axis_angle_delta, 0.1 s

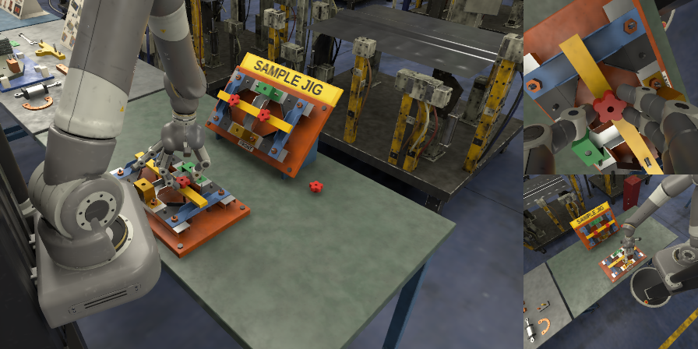R 304 305 116, -14 2 -99, -96 24 14, 33, tips 0 -31 176, 30 16 178, 0 26 179, -30 124 157. Base. Camera 105 -615 812, 35 72 -60, 90 -43 1

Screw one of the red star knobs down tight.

position: 0.3 -0.2 0.0; rotation: 0.01 0.00 -1.00 26.9; gripper: 3.2; thumb: 0.0 0.0 0.0; index: 0.0 -0.6 -0.1; middle: 0.0 0.0 0.0; ring: 0.0 0.0 0.0
base: 0.0 0.0 0.0
